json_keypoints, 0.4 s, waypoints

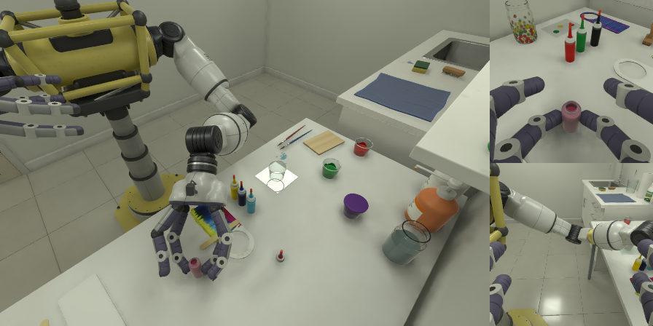R 482 -113 349, -13 94 -31, 99 14 2, 202, tips 29 -117 235, 29 116 235, -29 116 235, -29 -116 235. L 965 21 78, 70 -50 -51, -58 -82 0, 91, tips 29 62 234, 29 -55 236, -29 -25 236, -29 26 236. Camera 1241 10 673, -61 37 -70, 53 85 -1
{"right": {"points": [497.6, -226.4, 386.2, 372.7, -129.0, 346.4, 592.1, -97.7, 351.6], "thumb": [29.5, -116.6, 234.7], "index": [29.5, 116.4, 234.7], "middle": [-29.5, 116.4, 234.7], "ring": [-29.5, -116.4, 234.7]}, "left": {"points": [880.7, 80.8, 139.3, 932.7, -23.9, 77.6, 996.8, 66.8, 77.5], "thumb": [29.5, 62.0, 234.3], "index": [29.5, -54.6, 235.6], "middle": [-29.5, -25.3, 235.6], "ring": [-29.5, 25.6, 235.6]}}

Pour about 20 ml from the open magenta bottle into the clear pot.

{"right": {"points": [497.4, -226.5, 386.3, 372.5, -129.1, 346.5, 591.9, -97.8, 351.8]}, "left": {"points": [874.4, 88.5, 211.1, 926.2, -16.3, 149.2, 990.5, 74.7, 149.1], "thumb": [29.5, 62.1, 234.3], "index": [29.5, -54.4, 235.6], "middle": [-29.5, -21.9, 234.4], "ring": [-29.5, 21.8, 234.2]}}
